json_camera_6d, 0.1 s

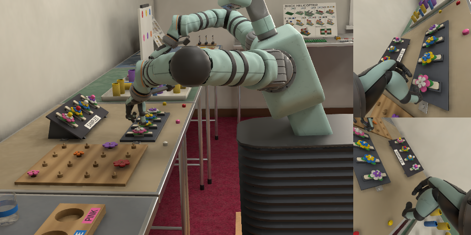R -68 -165 1748, 4 96 28, -96 12 -24, 12, tips 14 22 90, 14 57 90, 6 36 62. L -123 22 1418, 5 95 31, 64 21 -74, 16, tips 14 -20 91, 14 -59 92, 6 -36 62. Base. Camera 453, -4 -96 -28
{"right": {"position": [-0.068, -0.165, 1.748], "rotation": [0.265, 0.260, -0.928, -0.963, 0.115, -0.243], "gripper": 0.012, "thumb": [0.014, 0.022, 0.090], "index": [0.014, 0.057, 0.090], "middle": [0.006, 0.036, 0.062]}, "left": {"position": [-0.123, 0.022, 1.418], "rotation": [0.764, -0.234, 0.601, 0.643, 0.208, -0.737], "gripper": 0.016, "thumb": [0.014, -0.020, 0.091], "index": [0.014, -0.059, 0.092], "middle": [0.006, -0.036, 0.062]}, "base": [0.000, 0.000, 0.000]}

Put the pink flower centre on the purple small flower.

{"right": {"position": [-0.054, -0.136, 1.708], "rotation": [0.473, 0.223, -0.852, -0.880, 0.169, -0.444], "gripper": 0.009, "thumb": [0.015, 0.024, 0.089], "index": [0.015, 0.053, 0.090], "middle": [0.006, 0.036, 0.061]}, "left": {"position": [-0.130, -0.017, 1.389], "rotation": [0.709, -0.247, 0.660, 0.703, 0.187, -0.686], "gripper": 0.016, "thumb": [0.014, -0.020, 0.091], "index": [0.014, -0.059, 0.092], "middle": [0.006, -0.037, 0.061]}, "base": [0.000, 0.000, 0.000]}
